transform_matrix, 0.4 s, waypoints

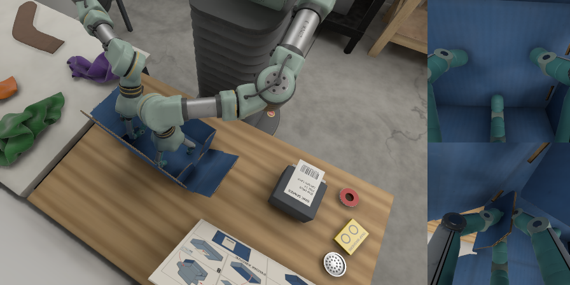R 593 -105 43, 43 6 -90, 3 100 8, 0, tips 0 -5 143, 3 7 146, -6 6 146. L 574 32 17, 0 0 -100, -47 88 0, 80, tips 0 49 146, 41 -25 145, -39 -25 145. Base. Camera 765 308 731, -36 -23 -90, -51 86 -1
right matrix: -0.904 0.030 0.427 0.593 0.063 0.996 0.063 -0.105 -0.423 0.084 -0.902 0.043; gripper: 0.000; thumb: 0.000 -0.005 0.143; index: 0.003 0.007 0.146; middle: -0.006 0.006 0.146
left matrix: -0.884 -0.468 0.002 0.574 -0.468 0.884 0.000 0.032 -0.001 -0.001 -1.000 0.017; gripper: 0.080; thumb: 0.000 0.049 0.146; index: 0.041 -0.025 0.145; middle: -0.039 -0.025 0.145
base: 0.000 0.000 0.000

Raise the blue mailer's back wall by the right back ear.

right matrix: -0.916 0.031 0.400 0.593 0.060 0.996 0.059 -0.106 -0.397 0.078 -0.914 0.027; gripper: 0.040; thumb: 0.000 0.019 0.126; index: -0.030 -0.017 0.112; middle: 0.027 -0.015 0.114
left matrix: -0.891 -0.446 0.085 0.572 -0.453 0.884 -0.118 0.030 -0.023 -0.143 -0.989 0.107; gripper: 0.101; thumb: 0.000 0.058 0.147; index: 0.050 -0.029 0.146; middle: -0.052 -0.030 0.147
